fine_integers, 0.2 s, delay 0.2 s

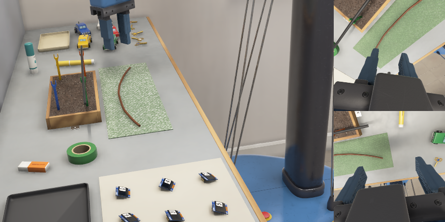R 545 -30 202, 0 0 -100, 0 -100 0, 94. L 521 278 179, 0 0 -100, -82 -58 0, 40. Camera 575 1385 528, -13 -89 -44, -98 18 -7
54540,-3038,20227,31408,11,4,9400,52147,27760,17861,-27911,14412,87,4000

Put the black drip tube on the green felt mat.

54555,-3058,20212,31414,12,-3,9400,58421,23191,16693,-25454,18419,-84,4000
